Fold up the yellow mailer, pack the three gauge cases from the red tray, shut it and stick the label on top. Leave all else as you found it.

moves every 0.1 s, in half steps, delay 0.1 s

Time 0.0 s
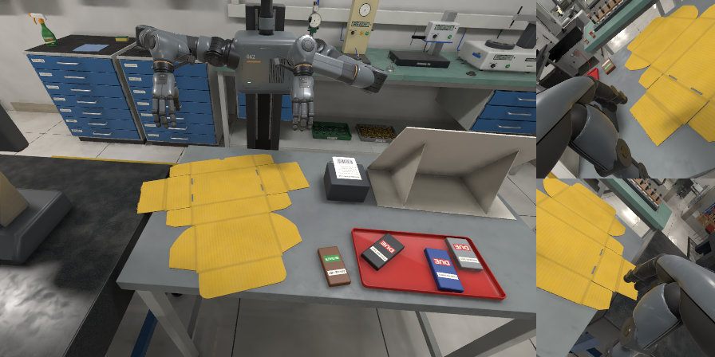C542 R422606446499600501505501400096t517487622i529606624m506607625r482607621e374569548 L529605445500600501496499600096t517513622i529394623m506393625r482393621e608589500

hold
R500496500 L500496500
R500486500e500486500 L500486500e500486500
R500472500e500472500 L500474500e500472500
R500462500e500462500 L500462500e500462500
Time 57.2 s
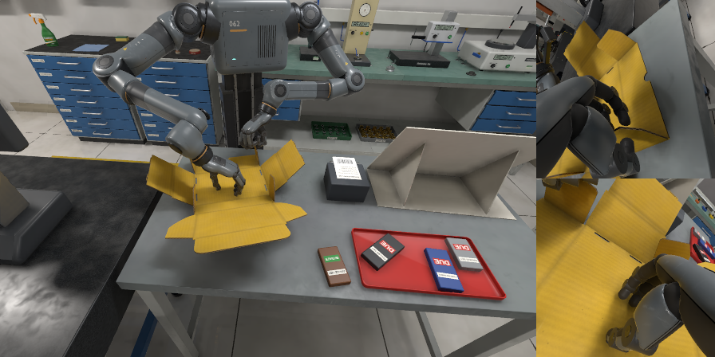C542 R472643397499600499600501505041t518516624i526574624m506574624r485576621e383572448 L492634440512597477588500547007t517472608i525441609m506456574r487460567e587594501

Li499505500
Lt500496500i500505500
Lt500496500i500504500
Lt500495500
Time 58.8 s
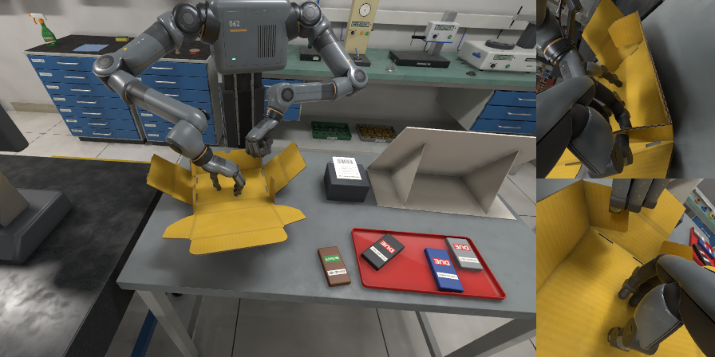C542 R471643397499600499600501505039t516518623i526574624m506574624r485576621e383572448 L498631420515595473587501550000t514463607i524451608m506456567r487460560e586589492

L509528466
R495530503t500502500i500501500 L507520478
R493516504 L505522488t509480488m500499498r500499499
R490498498t500501500 L503528492
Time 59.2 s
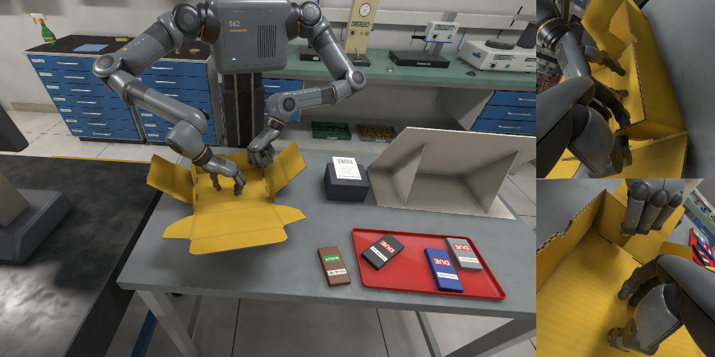C542 R472643397500600499600500505040t516517623i526573625m506574624r485576621e383572448 L500636413516594471586501551000t513464608i524451608m506456565r487459558e585590491

R479470477509494500500t501501500 L501524497
R468440456512490498500t501500500 L499518503i499516488r500499499
R463428445515488499500t501499500i500501500m500501500
R464428442515486499500
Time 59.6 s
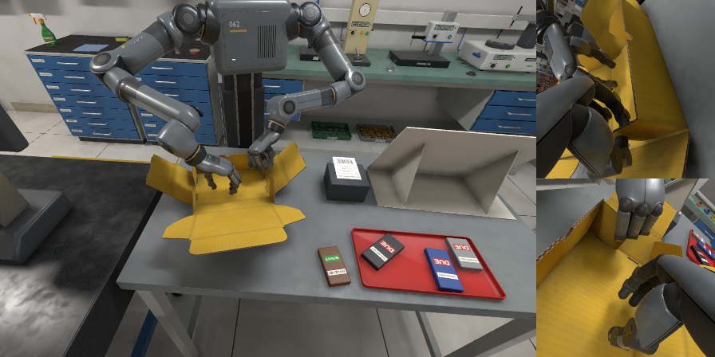C542 R467636393500600504600500509039t516519623i526574624m506574624r485576621e383569446 L500637412516594470586501552000t513464607i524452607m506455563r487458557e584591491

R464430442516486501500
R464432444514486502500
R466442448513488500500 Lt510479488i499516489
R467462454512490501500
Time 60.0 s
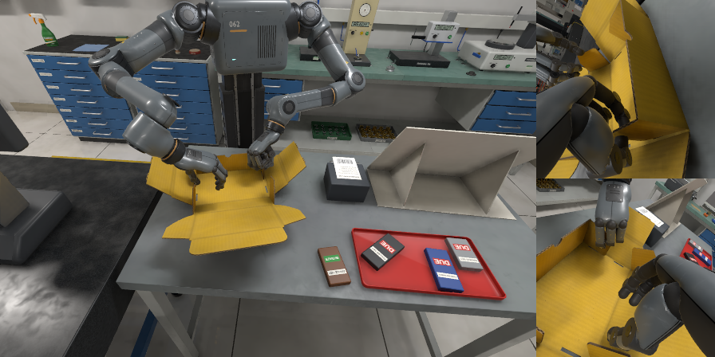C542 R459621382499599515598498519041t517518623i526575624m506575624r485576621e388565439 L500637412517594470586501552000t513464607i524452607m506455563r486457556e584591491

R471508470508494503500
R479546486505496502500
R487554496e510512497
R492538497 Lt511479487
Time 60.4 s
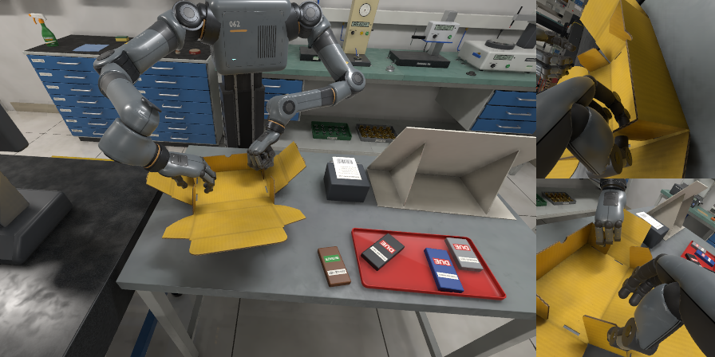C542 R453619375498598522597497524041t517518623i526575624m506575624r485576621e394565434 L500637412516594470586501552000t513464607i524452607m506455563r486457556e584591491

R495520498
hold
hold
hold
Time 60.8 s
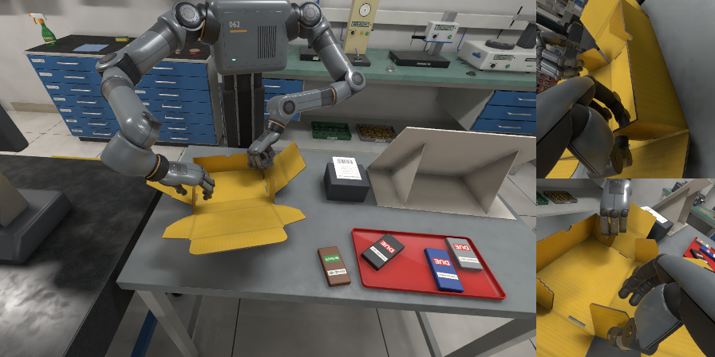C542 R452626375498597522597497524041t517518623i526575624m506575624r485576621e395566434 L500637412516594471586501552000t513464607i524452607m506455563r486457556e584591491

hold
hold
R502500499 L502518504
Lt512478486
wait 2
R496516502500504500500t500505500i500496500m500496500r500495500
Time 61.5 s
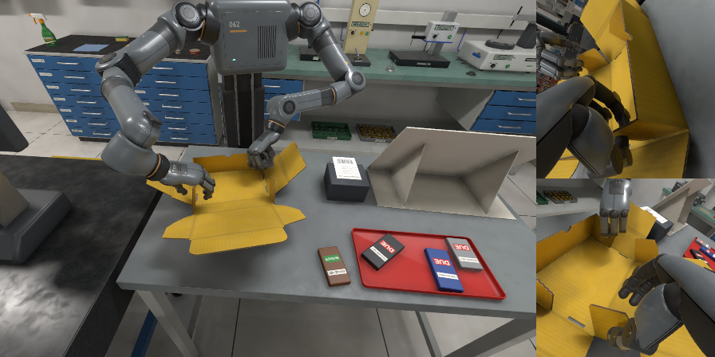C542 R452625376498598522597497524041t517518623i526575624m506575624r485576621e395566434 L500637412516594470586501551000t513464607i524452607m506455563r486457556e584591491

R493530504500508500500
R494538505i500496500m500496500r500495500
R496538506t500504500i500496500m500496500r500495500
R500532504i500496500m500496500r500495500
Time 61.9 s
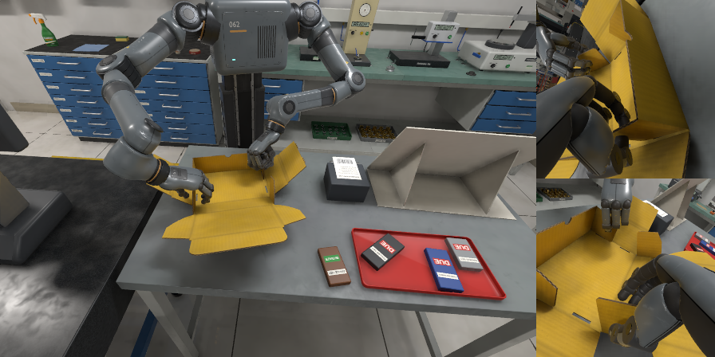C542 R451632377498598522598497521032t517523623i526571624m506571624r485570621e394568436 L500637412516594471586501551000t513464607i524452607m506455563r486457556e584591491

R499522503t500503500i500496500m500496500r500494500
R500512500t500503500i500496500m500496500r501494500
Rt500503500i500496500m500496500r500494500
Rt499504500i500496500m500496500r501494500
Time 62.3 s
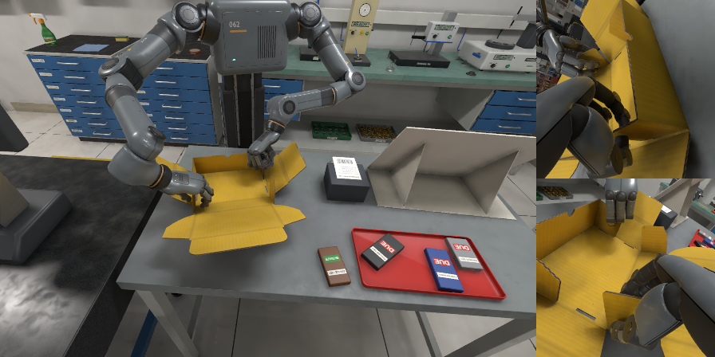C542 R451635378498597522598497521024t517526623i525566624m506566624r486563621e394570436 L500637412516594471586501551000t513464607i524452607m506455563r486457556e584591491

Ri500496500m500496500r501494500 Lt513478485
Rt500504500i500496500m500496500r501494500
Rt500504500i500496500m500496500r501494500
Rt500504500i500496500m500496500r500494500
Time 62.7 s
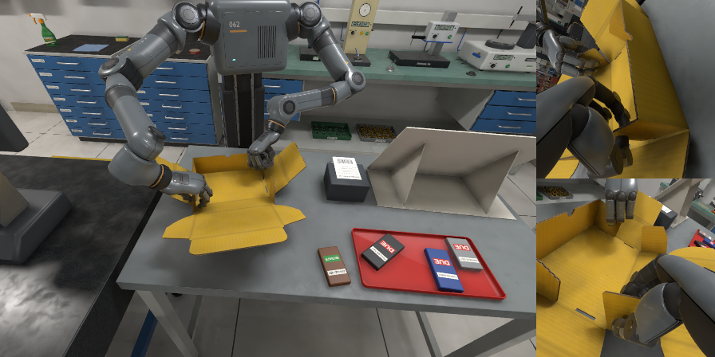C542 R451635377498598522598497521015t517530623i525561625m506561624r487556621e394570436 L500637412516594471586501551000t513465607i524452607m506455563r486457556e584591491

Rt500504500i500495500m500495500
R497500499t500504500i500495500m500495500 L501518502
Rt500505500i500495500m500495500
Rt500505500i500495500m500495500
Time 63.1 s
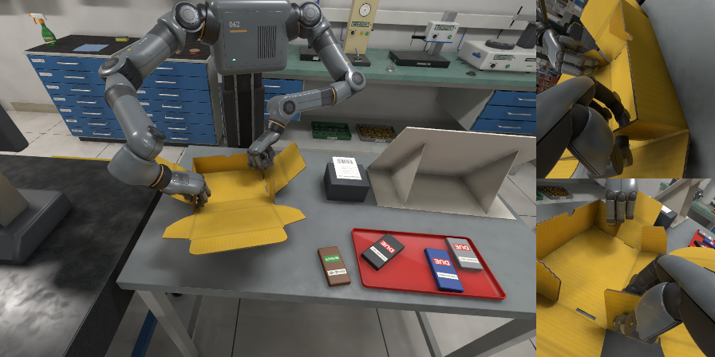C542 R450635378498598522598497521005t517535624i524556625m506556624r487551621e394570436 L500637412516594471586501551000t513465607i524452607m506455563r486457556e584591491

R500502500497500499500t500505500m500496500
R498504505485502497500t501511496i499494497m500498498r500498500 Lt513477485i499515490
R496508513472502494500t503524490i499487494m500496497
R492508520467500492500t505533483i499482490m500493495
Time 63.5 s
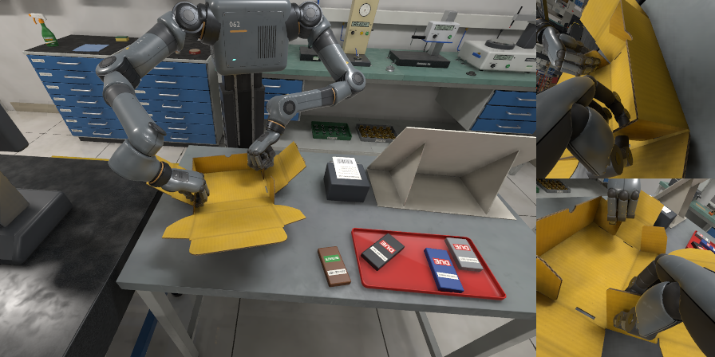C542 R451635378499599517598497520000t516537624i524554625m506552624r487551621e391570438 L500637412516594471586501551000t513465607i524452607m506455563r486457556e584591491

R493508522465500493500t505531484r500495497
R495510521465500493500i498480491m500491496r501493496
R495512521467500492500i498480491e454478546
R492514520467500492500i498479490r500494497
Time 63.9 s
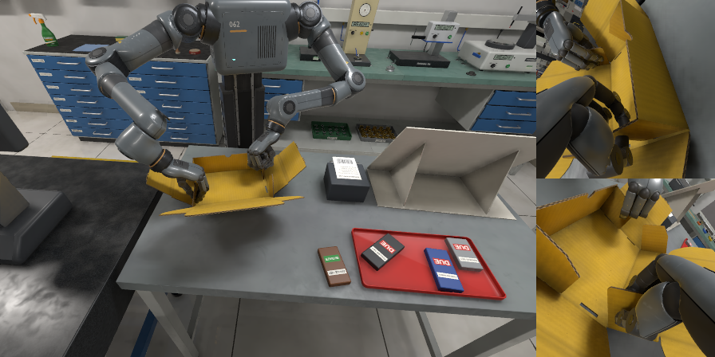C542 R450636382505599487598498521000t516540623i524554625m506552623r487550621e379567449 L500637412516594471586501551000t514465607i524452607m506455563r486457556e584591491

R491516518465500493500
R491518518465500493500
R493520517465500493500
R492522515465500493500
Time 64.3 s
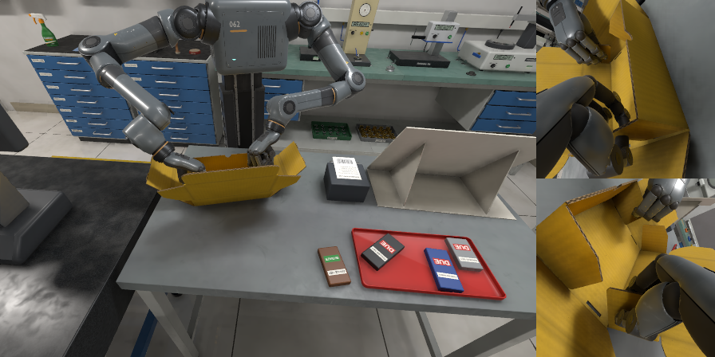C542 R449637385510592461598498522000t516539623i524553625m506552624r487550621e371562459 L500637412516594471586501551000t514465607i524452607m506455563r486457556e584591491

R490522516467500492500
R491524514467500492500
R491526514465500493500
R491528514466502495500
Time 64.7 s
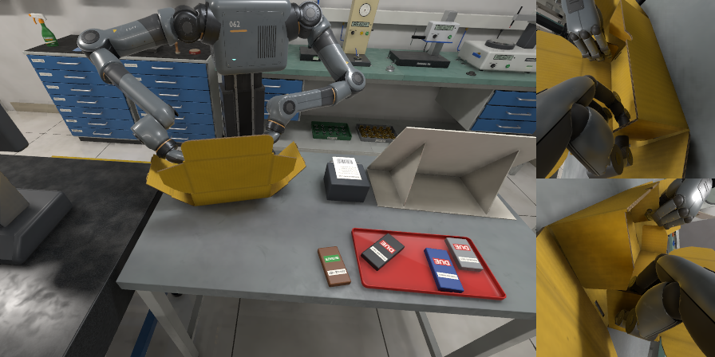C542 R449638387515578439597499523000t516539623i524553624m506552624r487550621e367560467 L500637412516594471586501551000t514465607i524452607m506455563r486457556e584591491

R492528511468502494500
R495526507482500496500
R496522502
hold
